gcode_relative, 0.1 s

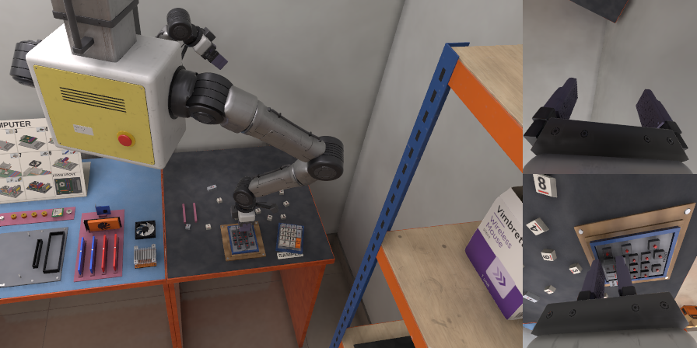R 162 -312 45, 0 0 -100, -92 -40 0, 21. L 456 -118 517, 42 -53 -74, 78 62 -1, 94. Base. Camera -838 -524 1298, 71 12 -70, 23 -97 7

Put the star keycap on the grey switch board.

T1 G91 G1 X0.0 Y0.0 Z0.0 A0.0 B0.0 C0.0 S30.3
